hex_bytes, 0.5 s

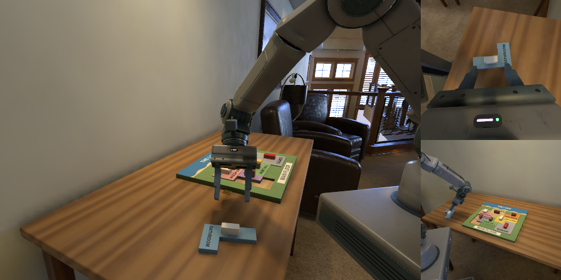R 54 268 463, -8 77 -64, -99 1 14, 59. Camera 347, 0 27 96, 100 -1 0

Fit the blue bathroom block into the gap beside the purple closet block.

82C80CAEE8117FE7EC75B
